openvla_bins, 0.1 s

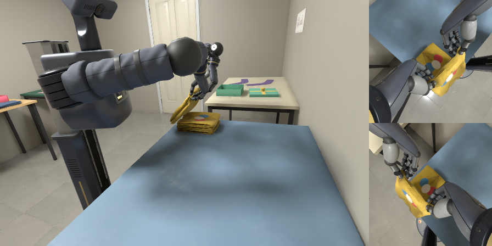R 42 -142 927, -55 51 66, 82 50 29, 2, tips 14 40 123, 21 56 125, 4 57 126, -13 51 121, -27 52 110. L 90 -191 1033, -66 63 42, -53 -78 34, 2, tips 18 -42 122, 21 -59 125, 4 -59 124, -13 -56 122, -28 -58 109. Base. Camera 432, -8 -92 -38

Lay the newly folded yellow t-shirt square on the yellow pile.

131 131 128 128 127 129 0 128 128 128 128 128 128 128 128 128 128 128 128 128 128 128 130 131 128 130 127 129 0 128 128 128 128 128 128 128 128 128 128 128 128 128 128 128 128 128 128
